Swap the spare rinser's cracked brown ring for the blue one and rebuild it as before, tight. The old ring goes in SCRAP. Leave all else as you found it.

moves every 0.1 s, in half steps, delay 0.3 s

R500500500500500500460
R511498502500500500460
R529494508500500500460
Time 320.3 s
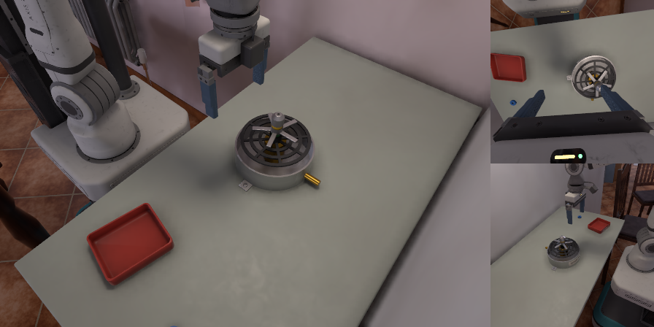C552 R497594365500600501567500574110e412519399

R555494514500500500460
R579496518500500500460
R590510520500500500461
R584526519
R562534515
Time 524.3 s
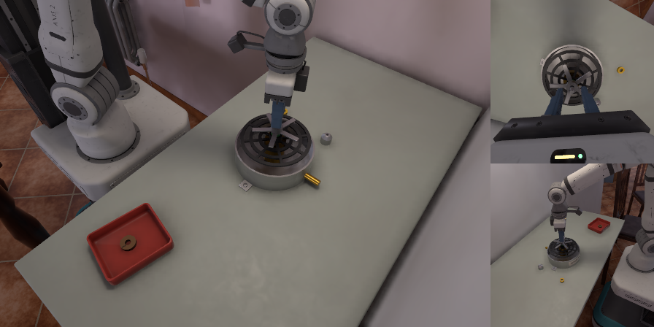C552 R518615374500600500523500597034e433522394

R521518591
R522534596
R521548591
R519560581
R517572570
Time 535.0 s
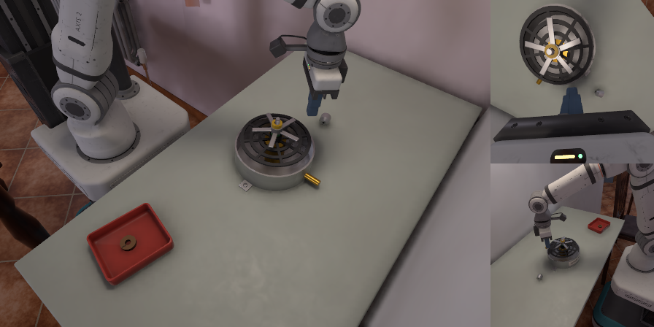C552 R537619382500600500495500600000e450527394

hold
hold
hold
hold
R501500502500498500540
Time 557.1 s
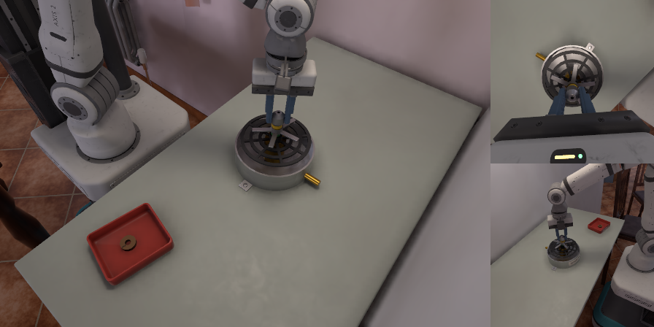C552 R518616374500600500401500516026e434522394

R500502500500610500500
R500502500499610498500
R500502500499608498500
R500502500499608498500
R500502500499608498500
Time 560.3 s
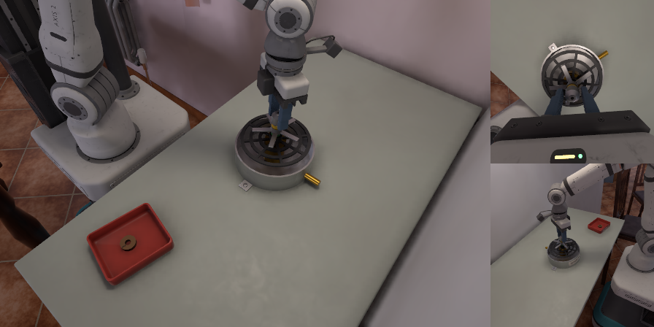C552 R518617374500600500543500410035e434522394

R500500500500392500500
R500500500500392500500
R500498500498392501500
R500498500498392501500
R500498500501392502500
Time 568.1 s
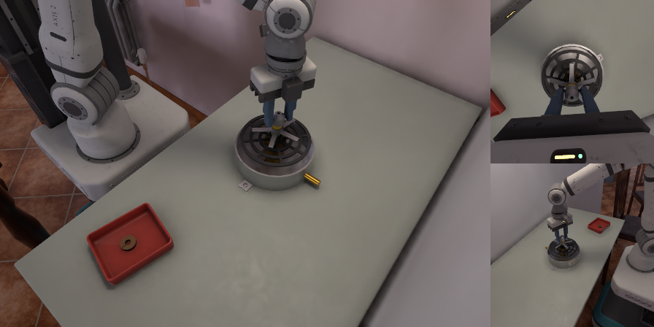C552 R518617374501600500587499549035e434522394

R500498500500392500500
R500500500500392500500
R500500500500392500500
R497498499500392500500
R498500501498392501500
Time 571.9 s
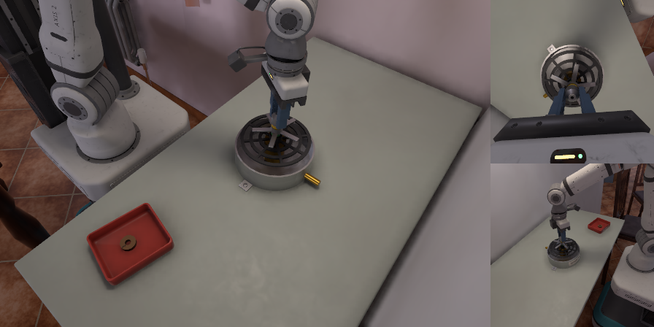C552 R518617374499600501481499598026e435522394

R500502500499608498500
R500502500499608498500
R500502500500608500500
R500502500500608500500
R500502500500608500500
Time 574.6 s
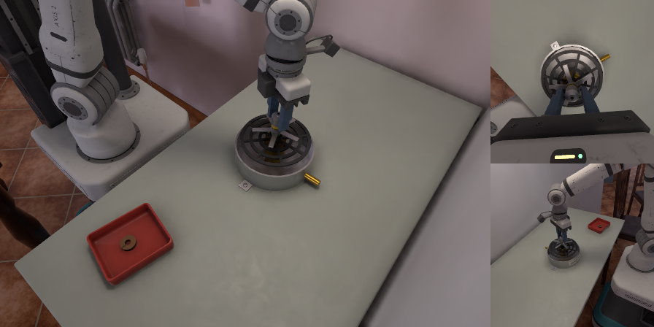C552 R518618374500600500551500414035e434522394

R500500500500392500500
R500500500498392501500
R500500500498394501500
R498500501501394502500
R500500500501394502500
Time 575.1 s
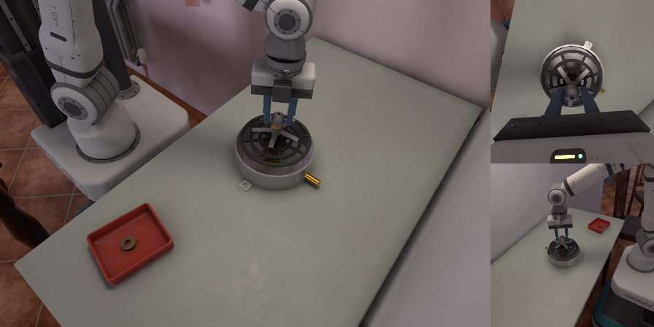C552 R518617374500600500600500497035e434522394

R500498500500394500500
R500498500500394500500
R500498500500394500500
R500500500498394501500
R500500500498394501500
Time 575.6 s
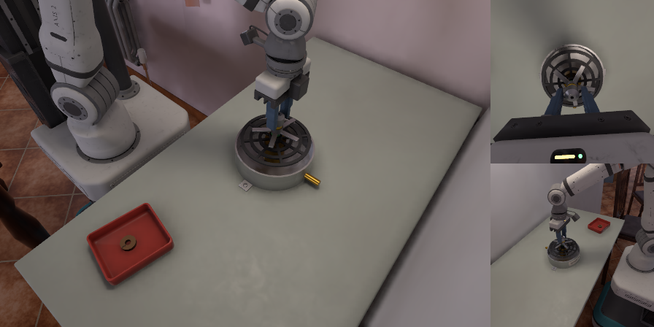C552 R518617374500600500556500583035e434522394

R500500500500392500500
R500500500500392500500
R500500500500394500500
R500500500498394501500
R500500500498394501500
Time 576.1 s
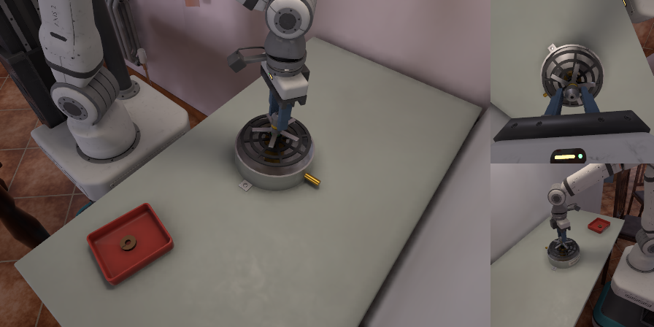C552 R518617374500600500460500592035e434522394

R500500500501394502500
R500500500501394502500
R500500500500394500500
R498498501500394500500
R500498500500394500500
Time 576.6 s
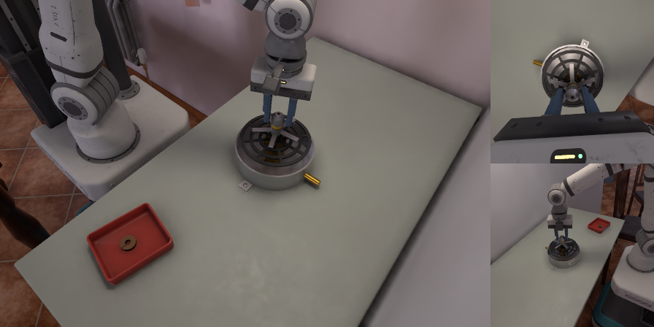C552 R518617374500600500401500515035e434522394

R500500500500400500465
R500500500500430500500
R500500500500464500500
R500500500500486500500
hold
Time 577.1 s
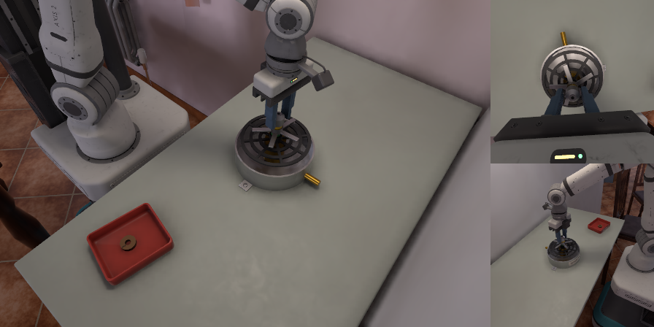C552 R518617374500600500432500426035e434522394

hold
hold
hold
R500500500500546500500
R500500500499590498500
R500500500499606498500
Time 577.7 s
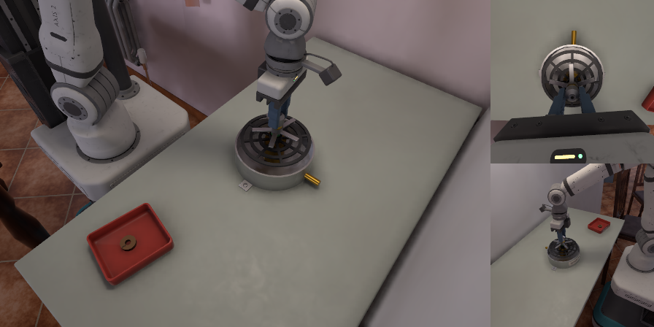C552 R518617374500600500446500416026e434522394

R500500500500606500500
R500500500502608499500
R500502500501608497500
R500502500499608498500
R500502500499608498500
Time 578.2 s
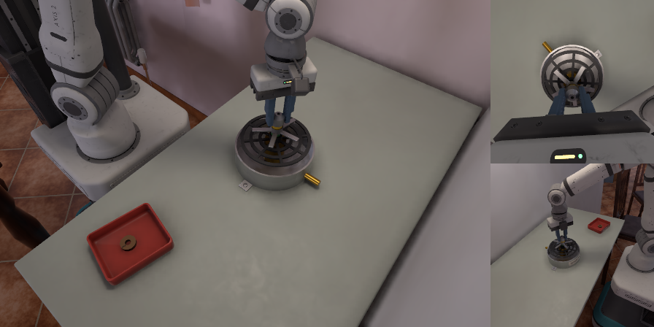C552 R518617374500600500403500474026e434522394

R500502500499606498500
R500502500499606498500
R500502500499608498500
R500502500499608498500
R500502500499608498500
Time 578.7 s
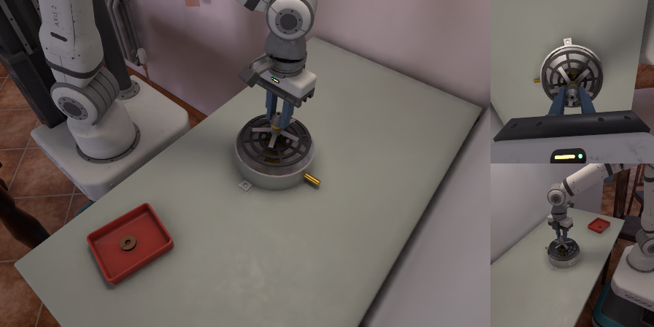C552 R518617374499600500434499575026e435522394

R500502500499608498500
R500502500499608498500
R500502500499608498500
R500502500499608498500
R500502500499606498500
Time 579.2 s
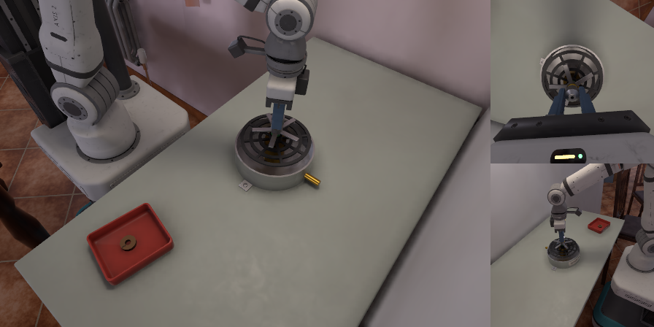C552 R518617374500600501529499596026e435522394

R500502500500606500500
R500502500500608500500
R500502500500608500500
R500502500500604500500
R500502500500580500500
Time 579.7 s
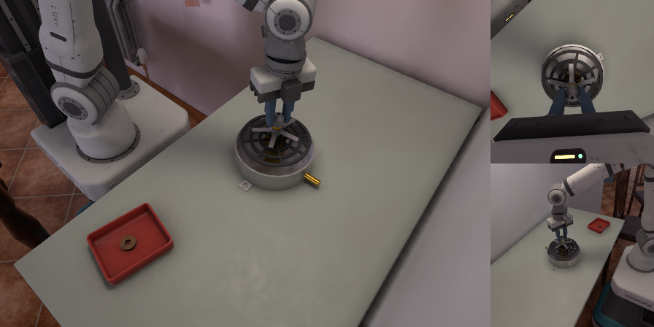C552 R518618374500600500596500526026e434522394

R500502500500554500500
R500502500500544500500
R500502500500542500500
R500502500500540500500
R500502500499540498500
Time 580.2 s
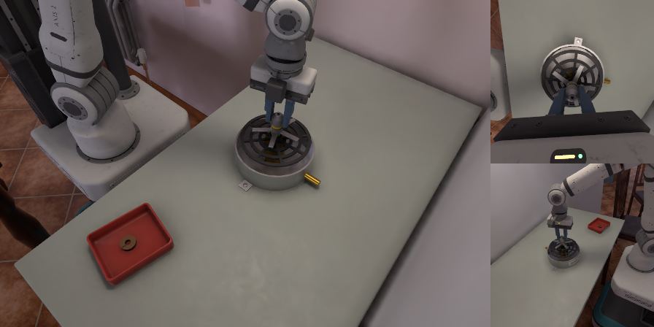C552 R518618374500600500588500453026e434522394

R500502500499540498500
R500502500499540498500
R500502500499542498500
R500502500499540498500
R500502500499530498500
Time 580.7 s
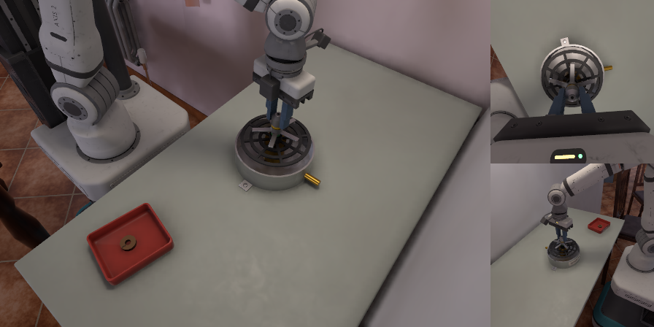C552 R518618374500600500565500424026e434522394

R500502500499520498500
R500502500500514500500
R500502500500514500500
R500502500500514500500
R500500500500498500500
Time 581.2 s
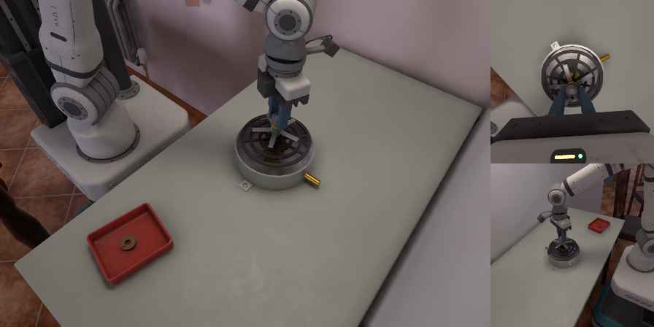C552 R518618374500600500541500409026e434522394

hold
hold
hold
hold
R500500500500516500500
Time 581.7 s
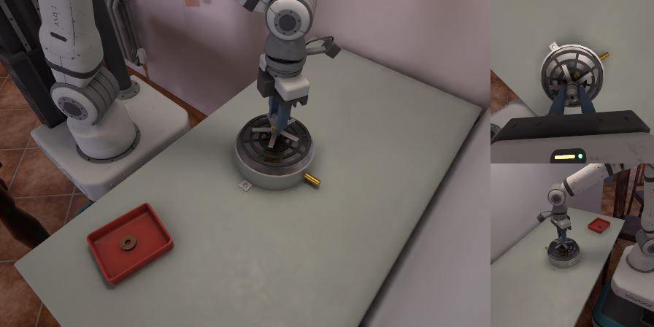C552 R518618374500600500538500407026e434522394

R500500500500532500524
R500498500500526500500
hold
hold
hold
hold
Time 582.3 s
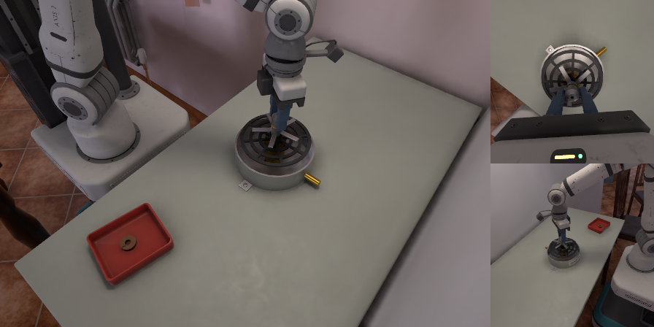C552 R518618374500600500524500403031e434522394

R500496500
R500484500
R500466500500496500530
R497448499500478500500
R494438502500454500500
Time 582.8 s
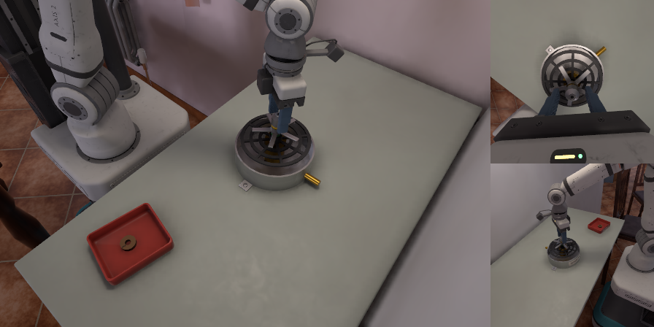C552 R518617374500600500523500403050e434522394

R486440504500428500500
R480450506500410500500
R474462505500402500500
R471470507499398503500
R469476508499398503500
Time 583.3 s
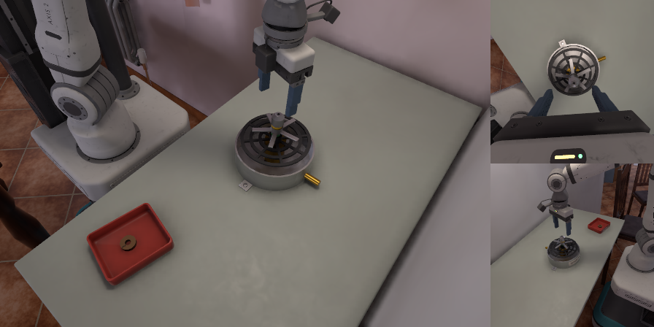C552 R516604374500600500554500416076e429521395

R469478508500400500500
R467480507500400500500
R465482508500398500500
R465486508499398503500
R462486508499400503500
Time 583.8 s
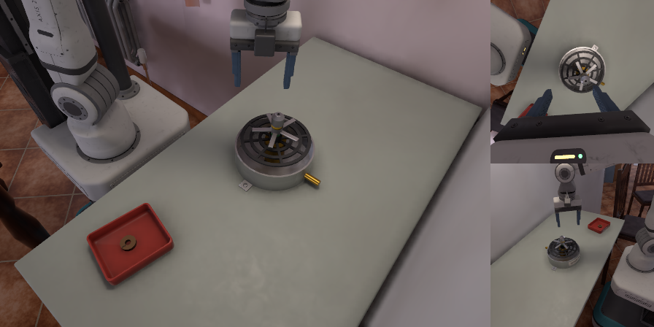C552 R508595376500600500600500503080e419520397

R457488511501400502500
R454486511500402500500
R459488510500420500500
R465492508500444500500
R480498506501470502500
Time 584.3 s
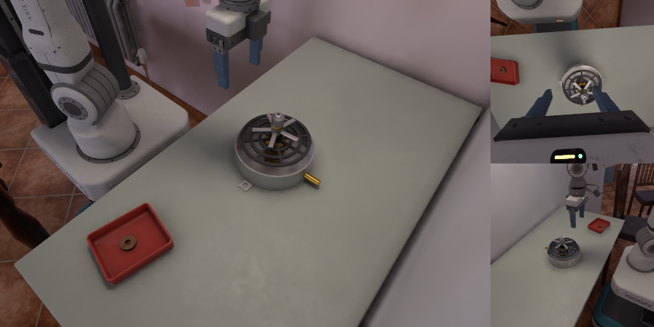C552 R497591379500600500555500583080e409519400

R494498502
hold
hold
hold
hold
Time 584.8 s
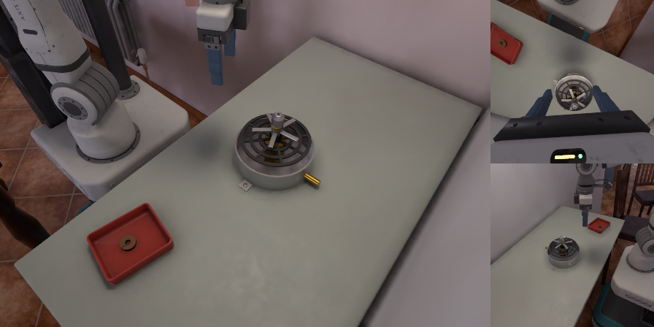C552 R491590380500600500522500597080e401520402

hold
hold
hold
hold
hold
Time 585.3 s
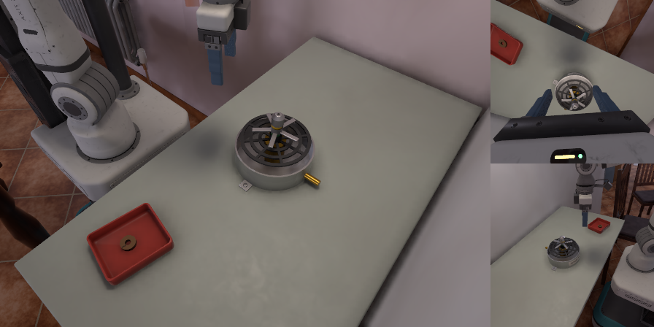C552 R491590380500600500523500597080e401520402

hold
hold
hold
hold
hold
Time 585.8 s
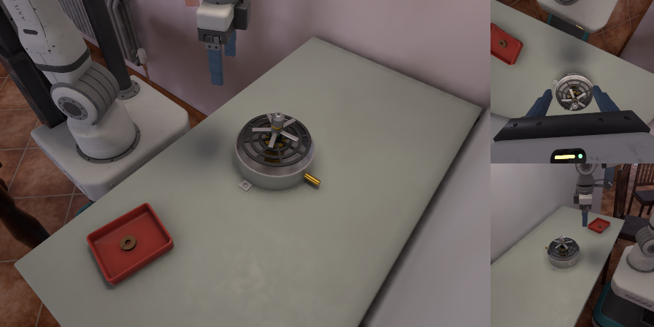C552 R491590380500600500523500597080e401520402

done
